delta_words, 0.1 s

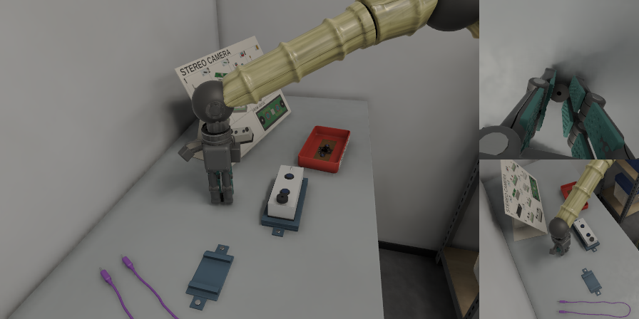R -64 473 597, 0 100 0, 3 0 100, 20. Camera 498, -3 54 84, 100 5 0

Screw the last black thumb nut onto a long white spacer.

R right 5 up 10 away 1 ccw 5 close 4
